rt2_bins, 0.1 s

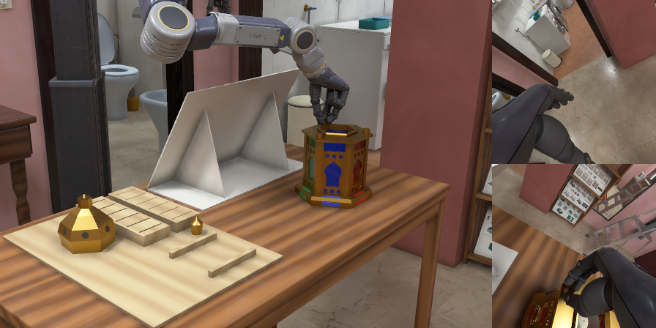R 512 -197 175, -1 0 -100, 79 61 -1, 6, tips 15 36 124, 24 57 126, 6 57 125, -10 42 56, -22 42 51. L 244 548 355, 0 0 -100, -50 -86 0, 96, tips 15 12 123, 21 -106 124, 4 -106 125, -13 -107 122, -28 -104 102. Base. Camera 283 -1621 553, 3 94 -33, 100 -3 1

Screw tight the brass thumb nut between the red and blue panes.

0 128 128 129 129 127 92 255 128 128 128 128 128 128 128 128 128 128 128 128 128 128 128 128 128 128 128 128 128 0 128 128 128 128 128 128 128 128 128 128 128 128 128 128 128 128 128 128
